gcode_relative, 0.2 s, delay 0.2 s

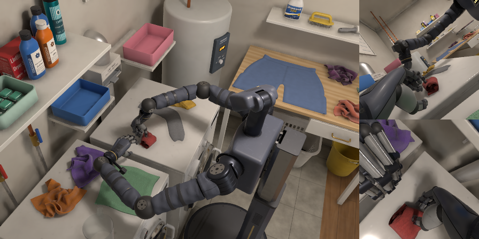R 599 26 893, -34 -5 -94, 93 13 -34, 24, tips 14 27 125, 21 66 125, 4 67 125, -13 67 122, -28 69 109. L 573 147 924, -2 -67 -75, 2 75 -67, 41, tips 15 -19 124, 21 -75 126, 4 -75 126, -13 -75 122, -28 -78 110. Base. Camera -112 989 2224, 32 -63 -71, -86 -51 6

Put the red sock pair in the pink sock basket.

T1 G91 G1 X-4.3 Y-1.2 Z3.4 A0.2 B-4.3 C0.0 S35.6
T1 M100 (thumb) -0.6 -3.6 0.0
T1 M100 (index) 0.0 3.4 0.0
T1 M100 (middle) 0.0 3.6 0.0
T1 M100 (ring) 0.0 3.6 0.0
T1 M100 (little) 0.0 3.6 0.0
T2 G91 G1 X0.0 Y0.0 Z0.0 A0.0 B0.0 C0.0 S41.4
